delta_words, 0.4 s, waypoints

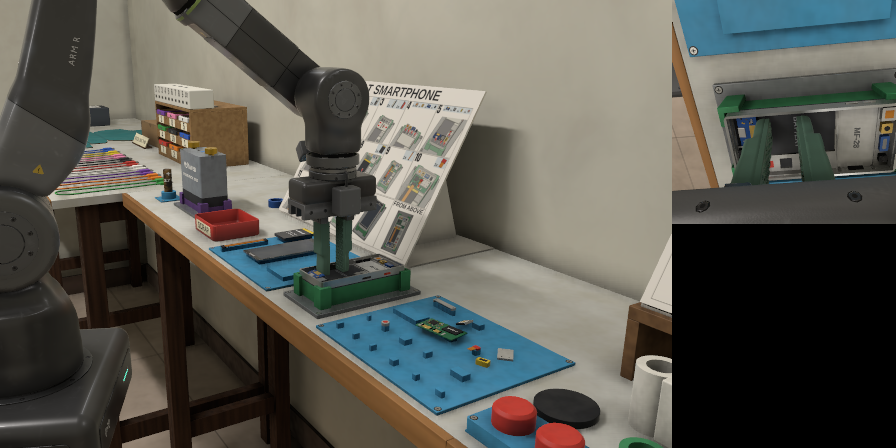R -4 291 847, 0 100 0, 86 0 52, 19. Camera 333, 0 27 96, 100 0 0

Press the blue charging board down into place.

R left 3 near 3 tipaway 0
